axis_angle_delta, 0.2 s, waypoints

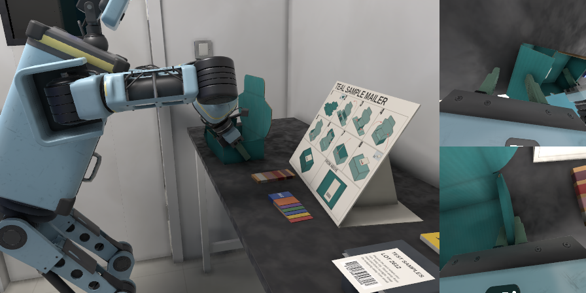R 556 -56 852, 54 0 -84, 1 -100 0, 9. L 559 250 901, 2 -43 -90, 3 -90 43, 55. Base. Camera 187 -1104 1235, 25 92 -30, 96 -27 -5

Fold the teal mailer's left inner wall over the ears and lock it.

right position: 0.1 0.2 -0.2; rotation: 0.14 -0.84 0.53 0.8; gripper: 0.0
left position: 0.0 -0.1 0.0; rotation: -0.01 0.50 0.87 0.2; gripper: 5.5
base: 0.0 0.0 0.0
